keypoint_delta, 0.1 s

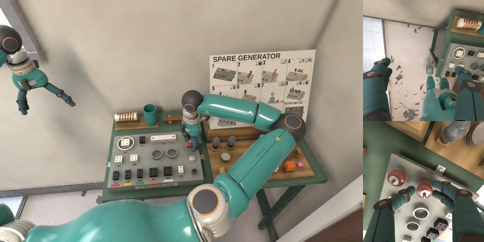R 30 729 523, -1 100 0, 56 1 -83, 33, tips 0 -25 146, 12 24 147, -12 25 146. L -451 511 521, 0 100 0, 98 0 18, 126, tips 0 75 145, 12 -74 147, -12 -74 147. Base. Camera 1621, -1 75 66, 100 1 0

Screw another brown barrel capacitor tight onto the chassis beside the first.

R499500499487500479513500521t500500500i500500500m500500500 L500500500
